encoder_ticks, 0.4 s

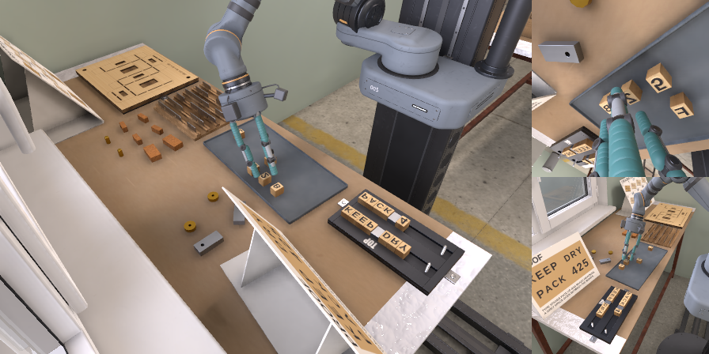R joints 81 -72 45 96 24 56 -48, 495 -75 856, 4 47 -88, -7 -88 -47, 42. Torso joints 720. Base. Camera 948 442 1474, -48 -55 -69, -74 68 -3
2964,1229,2560,3141,2322,2690,1502,42,720,0,0,2048

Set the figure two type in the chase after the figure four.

2962,1229,2581,3135,2335,2673,1497,42,720,0,0,2048
